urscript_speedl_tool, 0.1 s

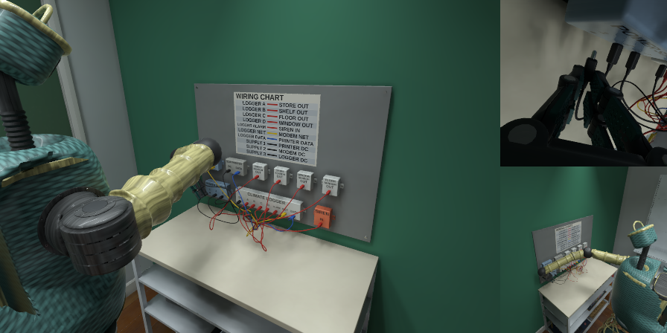R -274 636 1364, 48 86 -17, 73 -50 -46, 12. Camera 766, -1 34 94, 100 2 0

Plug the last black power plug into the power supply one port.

speedl(in_tool([0.049, -0.033, 0.014, 0.00, 0.00, 0.00]), a=5)
rq_move(255)
